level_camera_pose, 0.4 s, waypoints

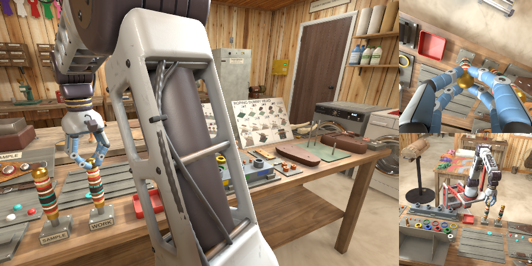R -310 254 491, 0 100 0, -68 0 -73, 6, tips 19 -10 146, 18 12 146, -18 12 146, -18 -12 145. Base. Camera 468, 0 33 95, 100 0 0
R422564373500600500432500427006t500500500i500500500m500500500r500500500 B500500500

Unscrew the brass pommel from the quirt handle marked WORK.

R422563373500600500521499402000t500505498i500492497m500493497r500507498
